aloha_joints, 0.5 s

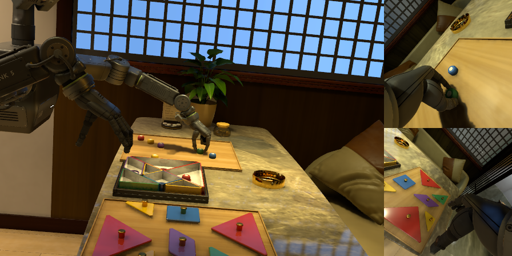R joints -65 73 93 124 88 -81 17, 365 -441 263, 0 0 -100, 100 0 0, 81, tips 13 -10 103, 18 89 104, 3 90 105, -11 90 102, -24 88 86. L joints 86 57 -110 63 109 -31 -16, 626 420 24, 0 0 -100, -97 24 0, 14, tips 13 -20 105, 12 -55 106, 6 -37 59, -8 -34 53, -17 -33 47. Torso joints 622. Base. Camera 504 -1380 539, 4 97 -23, 99 -2 10
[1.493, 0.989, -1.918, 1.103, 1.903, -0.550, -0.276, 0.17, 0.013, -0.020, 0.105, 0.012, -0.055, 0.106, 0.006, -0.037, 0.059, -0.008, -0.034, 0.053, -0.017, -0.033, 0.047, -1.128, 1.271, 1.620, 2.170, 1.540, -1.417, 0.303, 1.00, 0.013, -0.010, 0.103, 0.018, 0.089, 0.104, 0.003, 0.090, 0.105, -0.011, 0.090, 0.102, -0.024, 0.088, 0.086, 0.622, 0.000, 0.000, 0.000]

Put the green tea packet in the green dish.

[1.705, 1.061, -2.026, 1.315, 1.783, -0.617, -0.094, 0.00, 0.013, -0.030, 0.102, 0.014, -0.044, 0.103, 0.006, -0.037, 0.055, -0.008, -0.034, 0.050, -0.017, -0.033, 0.045, -1.128, 1.270, 1.620, 2.170, 1.541, -1.417, 0.303, 1.00, 0.013, -0.010, 0.103, 0.018, 0.089, 0.104, 0.003, 0.090, 0.105, -0.011, 0.090, 0.102, -0.024, 0.088, 0.086, 0.622, 0.000, 0.000, 0.000]
